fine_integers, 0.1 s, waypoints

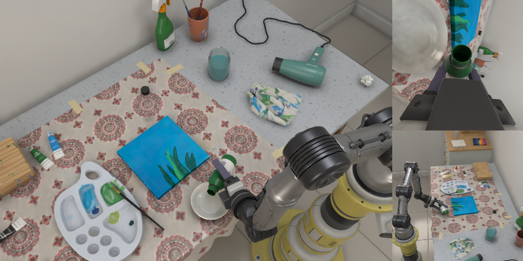R 395 -9 67, 42 -77 -49, 31 -38 87, 45. Camera 402 408 937, 7 -53 -85, -99 -11 -1
39535,-866,6735,20004,6072,2500,4521

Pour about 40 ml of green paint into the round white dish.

39462,-997,6883,19213,6284,1885,3942
